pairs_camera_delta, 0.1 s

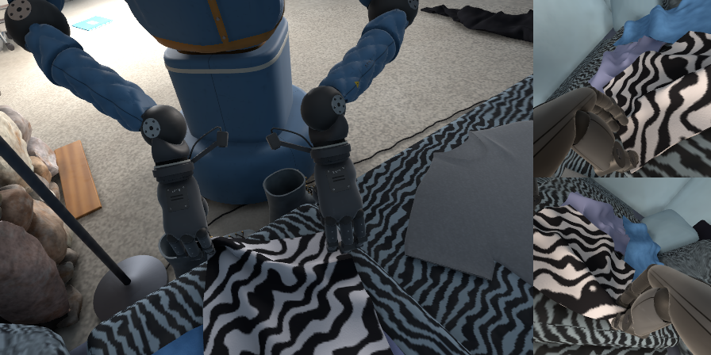R -111 123 577, 12 70 70, 16 68 -71, 1, tips 16 36 125, 24 54 125, 6 53 127, -13 48 121. L 116 99 577, 12 70 70, -18 -68 71, 40, tips 17 -18 124, 26 -75 125, 6 -75 124, -15 -76 121. Camera 826, -12 -70 -70

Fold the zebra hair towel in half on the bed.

R: position x=+0 y=+0 z=+0 grip=-1 thumb thumb_x=+6 thumb_y=+39 thumb_z=-19 index index_x=-2 index_y=-22 index_z=-11 middle middle_x=+0 middle_y=-15 middle_z=-8 ring ring_x=+0 ring_y=+0 ring_z=+0 | L: position x=+0 y=+7 z=+9 rotation rx=+0.1 ry=+0.0 rz=+0.0 grip=-1 thumb thumb_x=-1 thumb_y=+0 thumb_z=+0 index index_x=+0 index_y=+0 index_z=+0 middle middle_x=+0 middle_y=+0 middle_z=+0 ring ring_x=+0 ring_y=+0 ring_z=+0
